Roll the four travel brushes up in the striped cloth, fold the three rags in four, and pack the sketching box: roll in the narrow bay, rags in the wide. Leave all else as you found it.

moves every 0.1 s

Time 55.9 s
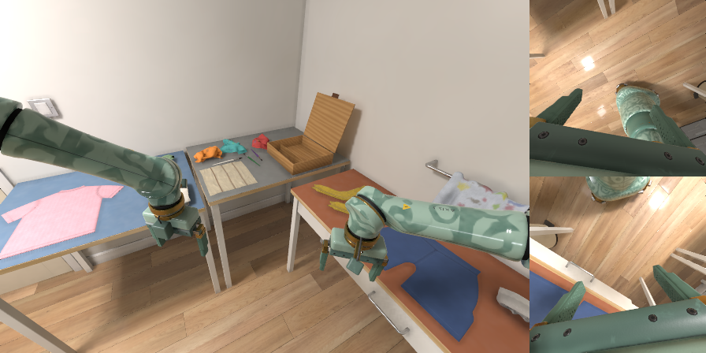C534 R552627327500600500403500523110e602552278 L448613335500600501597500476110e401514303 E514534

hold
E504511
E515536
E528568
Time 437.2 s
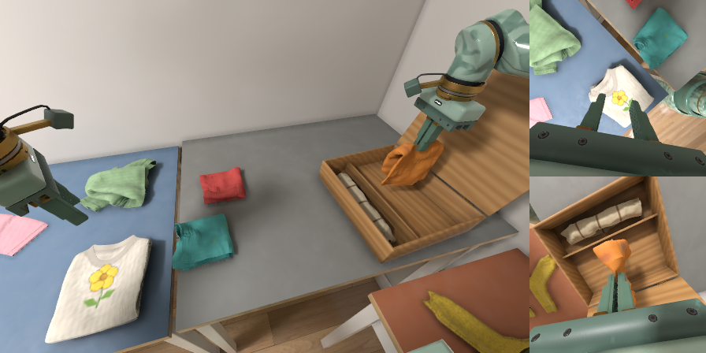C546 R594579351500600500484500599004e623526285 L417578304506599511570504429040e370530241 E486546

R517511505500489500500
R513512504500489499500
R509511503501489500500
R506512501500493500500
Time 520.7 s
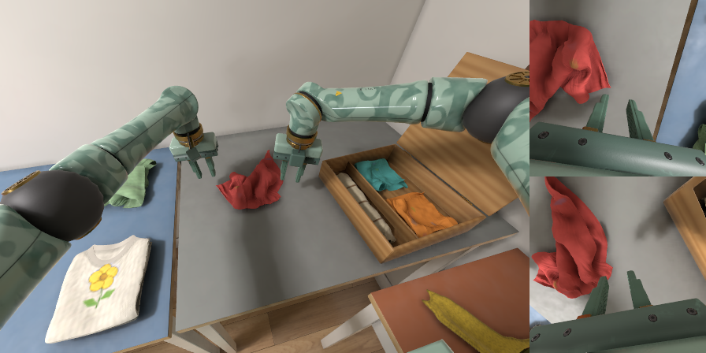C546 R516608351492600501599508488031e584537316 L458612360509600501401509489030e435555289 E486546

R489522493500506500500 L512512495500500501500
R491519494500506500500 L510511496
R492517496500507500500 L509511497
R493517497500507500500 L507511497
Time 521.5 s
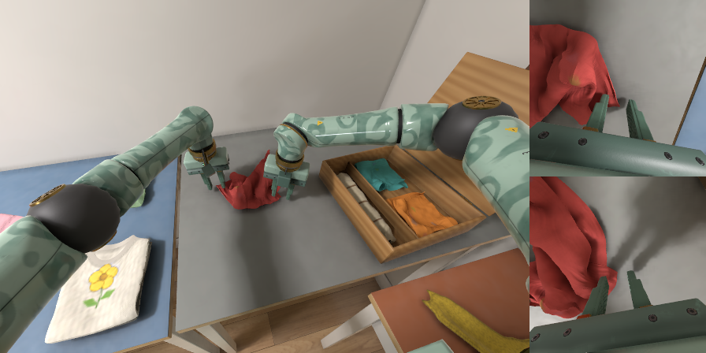C546 R511622349492600502597508477031e578546318 L463622358509600501401509489030e438560288 E486546

R499511499 L501511499
R500510499500500500496 L500510500500500500497
R500506500 L501506500
R498503500501500501494 L502502500501500499496
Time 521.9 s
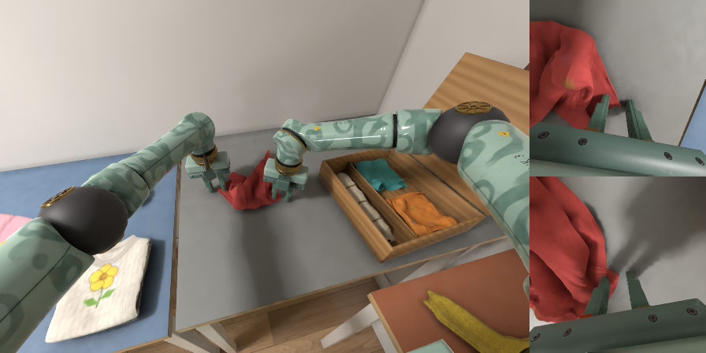C546 R511625349492600502597508476024e577548318 L463626358508600501401508489023e440561288 E486546

R496503501 L503502500
R495503501501500502495 L503502500500500498495
R494503501501500503500 L504502500500500497500
R495503501501500504495 L504502501500500497496
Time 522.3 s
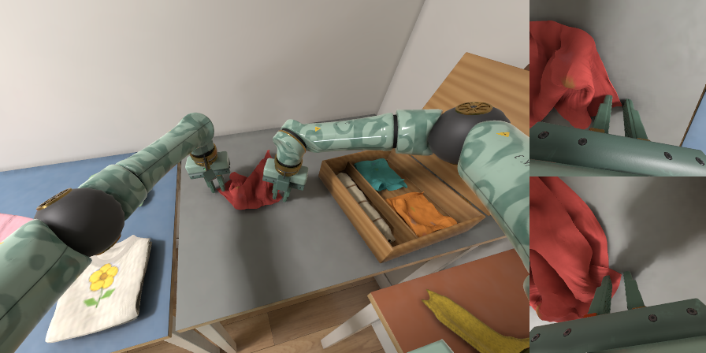C546 R510625350491600503597510476015e577548318 L464625358510599501401511489015e439562288 E486546

R494503501501500504500 L505502501500500496500
R495503500501500504495 L504502501500500496496
R495503501501500505500 L505502501500500495500
R495503501501500506496 L504502501501500495497
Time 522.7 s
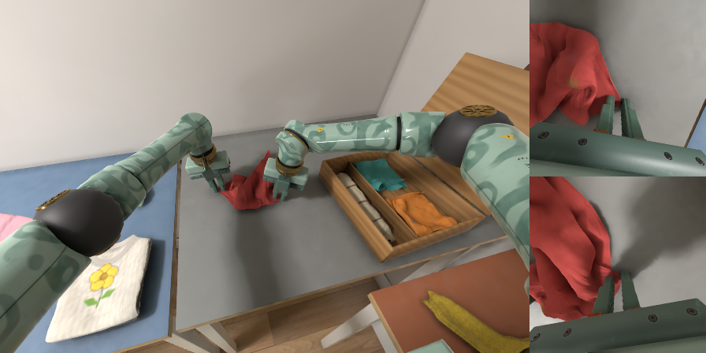C546 R509625350486599504596515477007e579549318 L465625358515599501402515488009e439562288 E486546

R494503501501500506500 L505502501501501494500
R495503501501500506500 L504502501501501494495
L505502501
R494504501 L502502501500500498500
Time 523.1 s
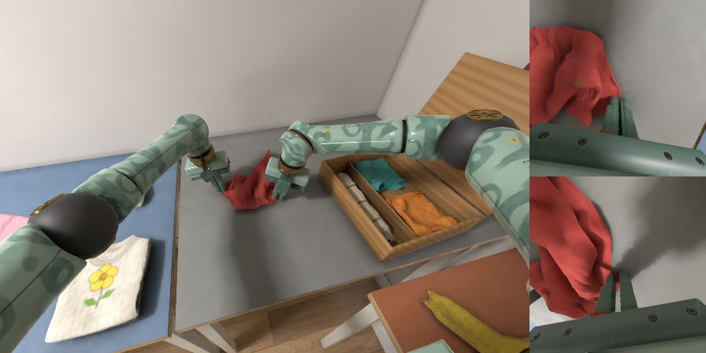C546 R509625350481598505595520477008e582550317 L466625358520598503403520489002e436563288 E486546

L502502501
hold
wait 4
R497503500 L500501500
R497501500 L500499500
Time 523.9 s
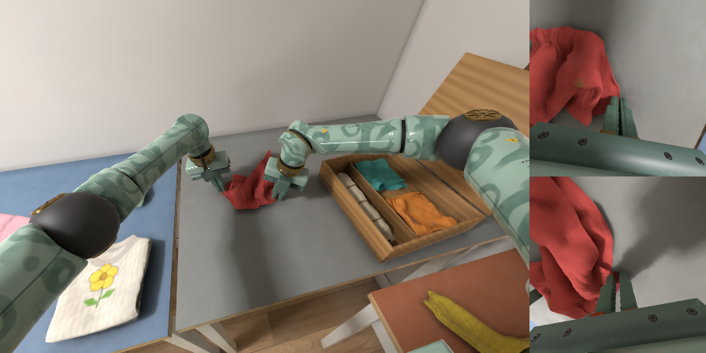C546 R508625350481598505595519476008e581550317 L466625358521598502403521489002e436563288 E486546

R497499500500499502495 L500496500
R498494500 L500491500
R500489500 L499486500
R502483500500502499500 L499483499499498501500
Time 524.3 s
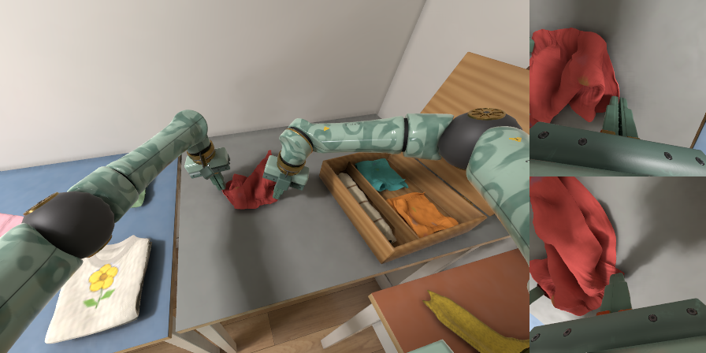C546 R508623349480598505595521477000e582549316 L467622358521598502403521489002e435563287 E486546

R502485499500503499500 L499486498499496501500e493492501
hold
L500498499
hold
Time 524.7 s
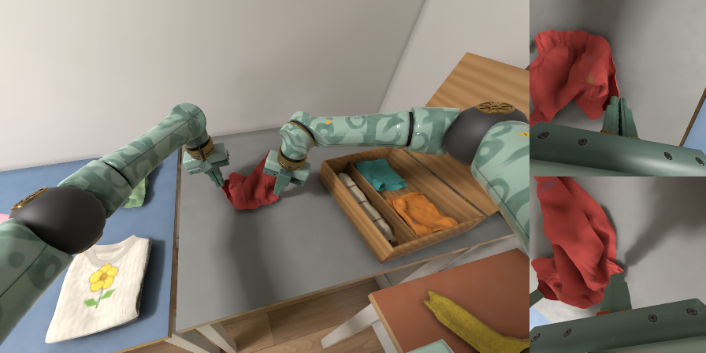C546 R508619349481598505595520475000e583547316 L466619358520598502403520485002e433561288 E486546

hold
hold
R502499498500498499513
R504500497500495498525
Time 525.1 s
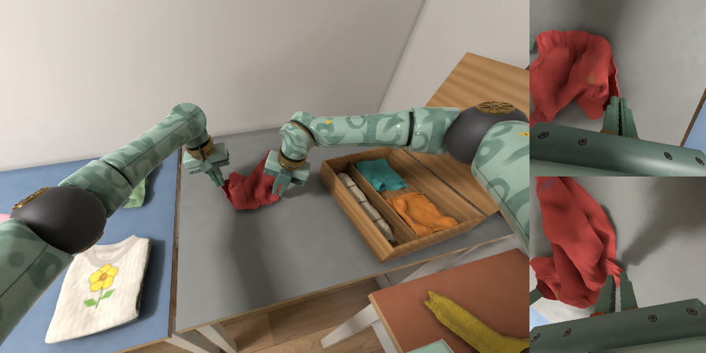C546 R509619349481598505595519477023e583547316 L466619358520598502403520485002e433561288 E486546

R505500497500494498500
R505501497499494498513
R503501498499494498500
R501502499500495498500
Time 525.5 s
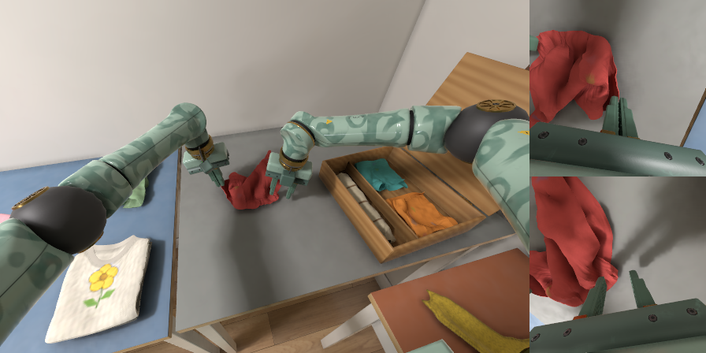C546 R510620348484599502598516485038e583546316 L466619358520598502403520485002e433561288 E486546

R501504499500497499500
R501507499
R500509499
R500509499
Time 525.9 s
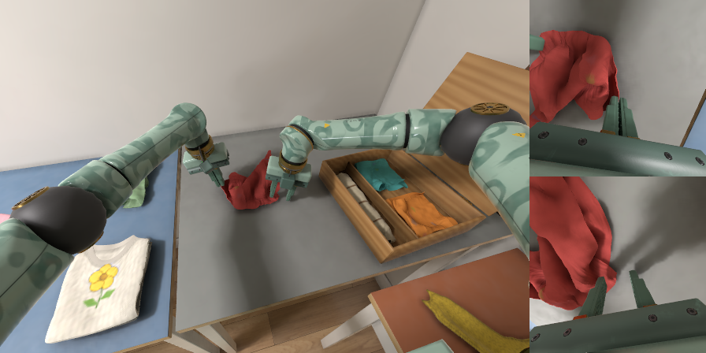C546 R510623348484599502598516487038e582547317 L466619358520598502403520485002e433561288 E486546

R500507499
R500505500500500500495
R499502500
R497500500500500501495
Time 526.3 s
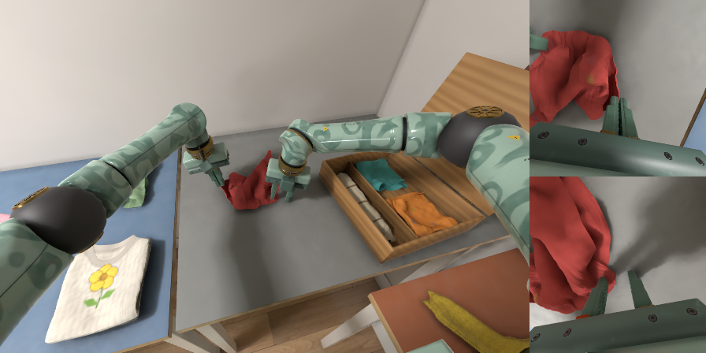C546 R510625348484599502598516487028e581549317 L466619358520598502403520485002e433561288 E486546

R496500500501500502500
R496500500501500503494
R496500500
R497500500500500502495
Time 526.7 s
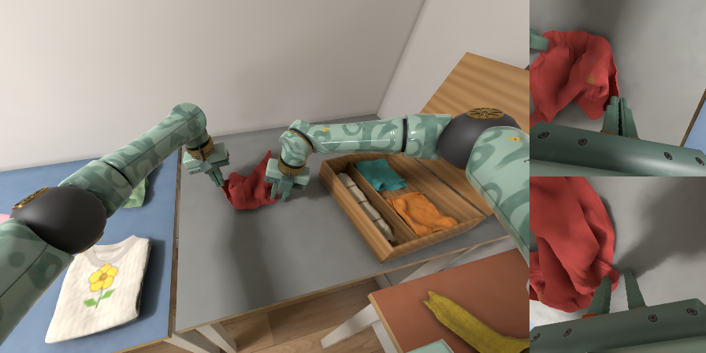C546 R509625349482598503597519487017e582549317 L466619358520598502403520485002e433561288 E486546

R497500500500500502500
R497500500500500502494
R497500500500500502500
R497499500501500502494
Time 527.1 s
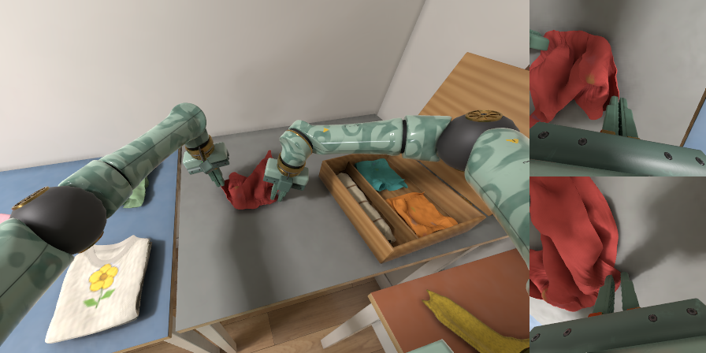C546 R508625349479598503597521487001e582550316 L466619358520598502403520485002e433561288 E486546

R496499500501500502494
R496499500500500501500
hold
hold
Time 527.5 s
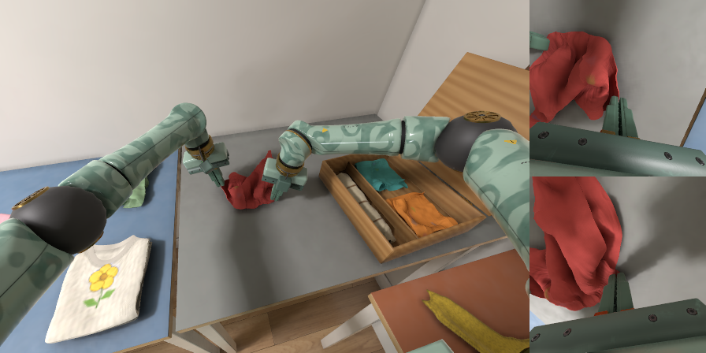C546 R507625349478597503597523487002e581551316 L466619358520598502403520485002e433561288 E486546

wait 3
R500494499
R500489499
R501484499500502499495
R502483499499505497500
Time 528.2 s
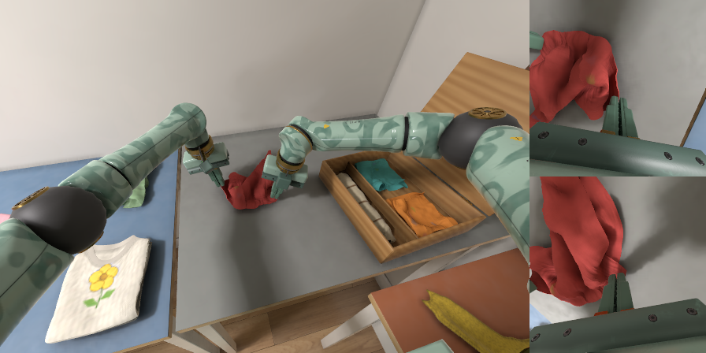C546 R507621349478598503596522486000e582549316 L466619358520598502403520485002e433561288 E486546

R504481499498506496500
R504482498498505497500
R503488498499503498500
R502495499
